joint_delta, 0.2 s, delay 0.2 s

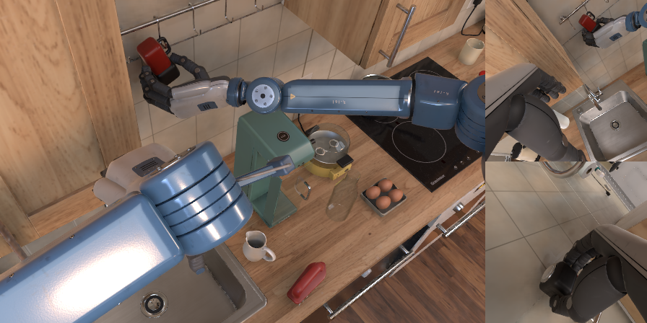R joints 93 42 -107 83 -46 -5 29, 1035 -176 588, 100 6 6, -3 92 -40, 50, tips 22 29 176, 30 101 178, 6 100 178, -18 99 173, -39 98 155. L joints 106 36 -73 123 77 -102 84, 601 60 733, 0 0 -100, -100 0 0, 136, tips 21 15 175, 30 -148 177, 6 -149 178, -18 -150 173, -40 -147 146. Torso joints 757. Camera 286 196 1330, 46 -39 -80, -59 -81 6

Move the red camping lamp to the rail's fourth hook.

R329498745496458520504485t500531492i499482496m500492498r500496499l500500500
